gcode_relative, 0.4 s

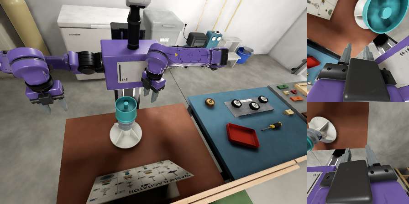R 350 -358 342, 0 0 -100, 13 -99 0, 46. L 352 24 351, 1 -1 -100, -89 -46 0, 39. Base. Camera 761 -153 829, -59 29 -75, 28 95 15

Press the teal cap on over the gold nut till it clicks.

T2 G91 G1 X-0.2 Y88.2 Z-4.0 A-0.1 B-0.3 C-1.0 S38.9
